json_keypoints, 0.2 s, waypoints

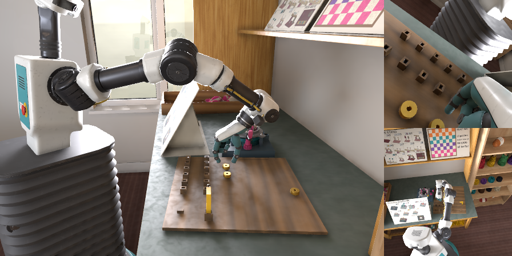R 410 -464 48, 0 0 -100, -71 71 0, 21, tips 15 21 125, 15 72 125, 6 43 74, -10 40 66, -21 39 59. Base. Camera -241 -1035 477, 62 71 -34, 75 -66 -2
{"arm": {"points": [409.6, -463.4, 168.0, 424.3, -478.5, 48.1, 395.1, -449.2, 48.0], "thumb": [14.9, 21.4, 124.6], "index": [15.3, 72.5, 125.4], "middle": [6.1, 43.1, 73.7], "ring": [-9.6, 40.0, 65.8], "little": [-21.5, 39.1, 59.2]}, "base": [0.0, 0.0, 0.000]}

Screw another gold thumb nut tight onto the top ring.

{"arm": {"points": [410.2, -462.4, 154.4, 424.9, -477.4, 34.4, 395.7, -448.2, 34.3], "thumb": [15.2, 22.1, 124.7], "index": [15.2, 72.4, 125.4], "middle": [5.8, 43.8, 73.4], "ring": [-9.6, 40.1, 65.9], "little": [-21.4, 39.1, 59.3]}, "base": [0.2, 0.0, 0.000]}
